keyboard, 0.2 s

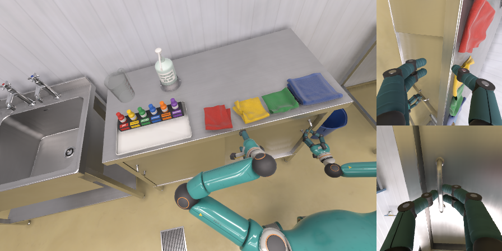R 526 1033 501, -12 10 99, -99 0 -12, 6, tips 0 -10 145, 12 13 147, -12 13 146. L 108 751 346, -12 71 69, -13 -70 70, 49, tips 0 34 145, 12 -33 147, -12 -33 147. Base. Camera 1665, -15 85 51, 98 18 0

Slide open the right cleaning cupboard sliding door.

R> a10 r1 s3 q1 x6
